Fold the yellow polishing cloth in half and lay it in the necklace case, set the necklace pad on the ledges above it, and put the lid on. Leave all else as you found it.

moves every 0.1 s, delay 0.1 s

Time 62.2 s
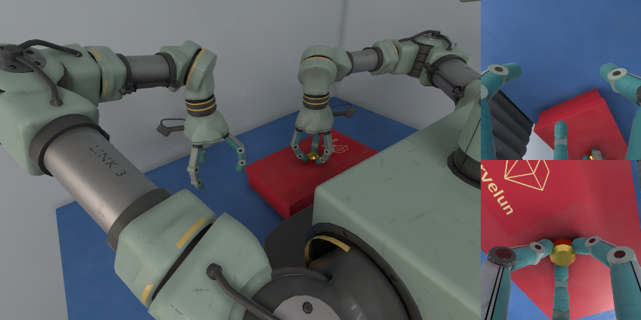C536 R538614407500600500461500408025t500481646i520512646m483510646e606559423 L476599381501600499446501584100t500558647i550471647m450471647e438525324

R501504499
R500503499
Rm525489486
hold
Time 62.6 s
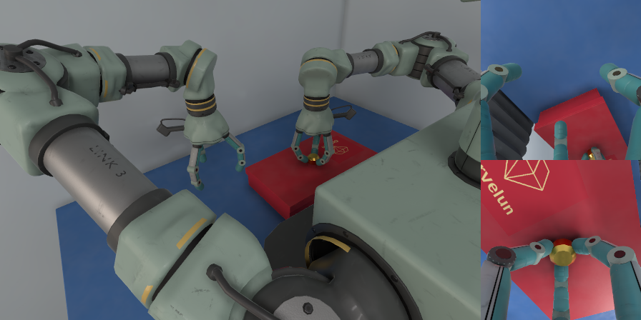C536 R538615407500600500461500408025t500481646i519512646m483510646e607559423 L476599381501600499446501584100t500558647i550471647m450471647e438525324

hold
R500499499
hold
hold
R500499499
R500498499
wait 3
R500499499t500518491i476487486m522491488
Rt500508497i489494496m510496496
Rt500499500i501500500m499500500
Rt500498500i501501500m499501500
Rt500497500i502501500m498501500
Rt500497500i503502500m497502500
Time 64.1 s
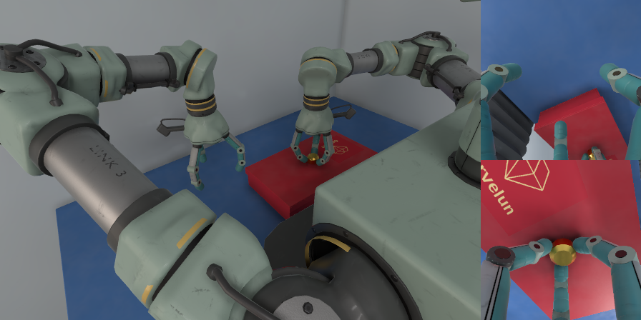C536 R538614407500600500461500408029t500479646i521513647m482511646e606559423 L476599381501600499446501584100t500558647i550471647m450471647e438525324

Rt500489500i509505500m490506500
Rt500485500i516508500m483510500
Ri517509499m482510499
Rt500493500i514507499m485508499
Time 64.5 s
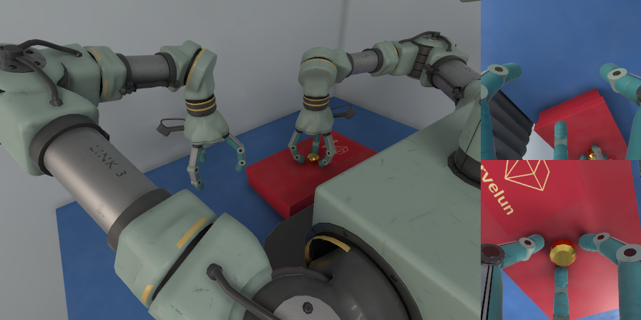C536 R538614407500600500461500408053t500467646i531518646m471517646e606559423 L476599381501600499446501584100t500558647i550471647m450471647e438525324

R500499498i506503499m490505499
R500493498i500500501m498501500
R501485498i496498501m503498501
R504473499
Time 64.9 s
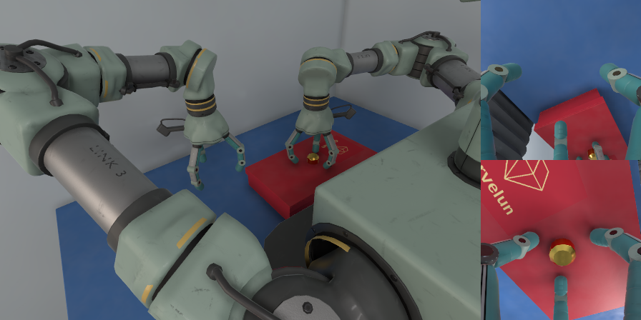C536 R538614407500600500461500408070t500463646i540523646m461523645e606559423 L476599381501600499446501584100t500558647i550471647m450471647e438525324

R507462500i496498500m504498501
R517455501i496497500m504498500
R527452502t500504499i495497499m505497499
R536456503t500510498i487492497m513493497
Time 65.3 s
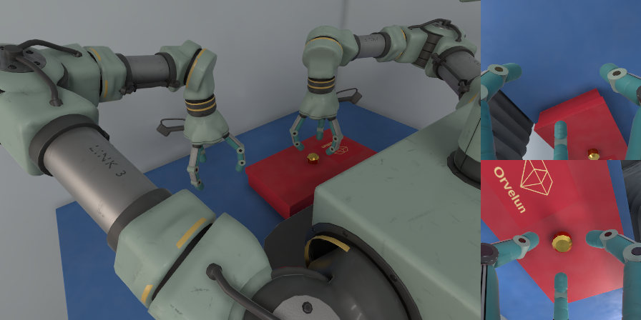C536 R542602408500600500461500408063t500463646i535520647m465520646e609553422 L476599381501600499446501584100t500558647i550471647m450471647e438525324

R539463504t500499500i499499500m501499500
R536471503i502501501m498501501
R530478502
R520485501
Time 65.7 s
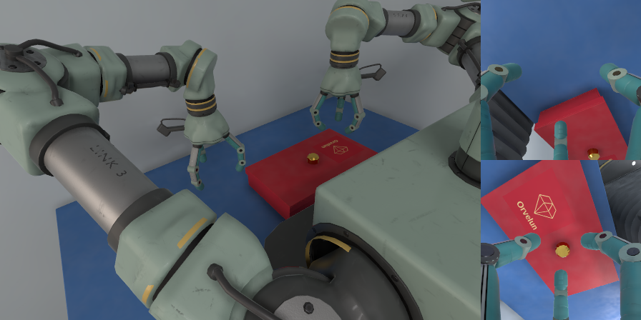C536 R554591410500600500461500408057t500464646i531518646m469518646e621546419 L476599381501600499446501584100t500558647i550471647m450471647e438525324

hold
hold
hold
hold
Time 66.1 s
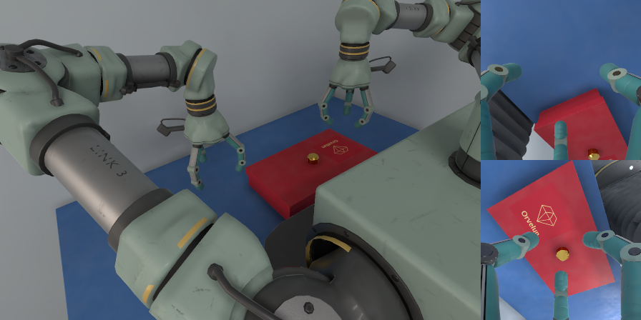C536 R557588410500600500461500408059t500462646i533519647m467519646e625544417 L476599381501600499446501584100t500558647i550471647m450471647e438525324

hold
hold
hold
hold
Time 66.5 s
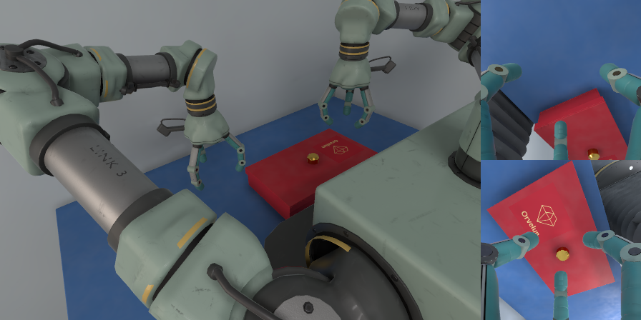C536 R557588410500600500461500408059t500462646i533519647m467519646e625544417 L476599381501600499446501584100t500558647i550471647m450471647e438525324

hold
hold
hold
hold
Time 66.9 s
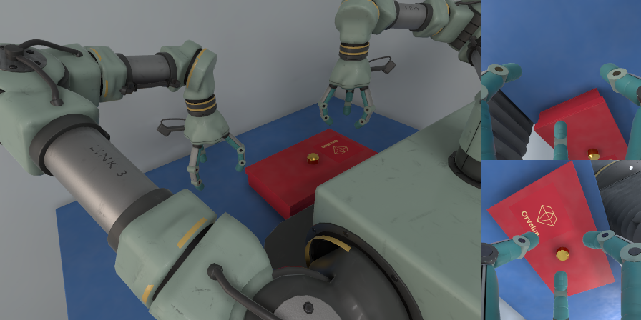C536 R557588410500600500461500408059t500462646i533519647m467519646e625544417 L476599381501600499446501584100t500558647i550471647m450471647e438525324

done
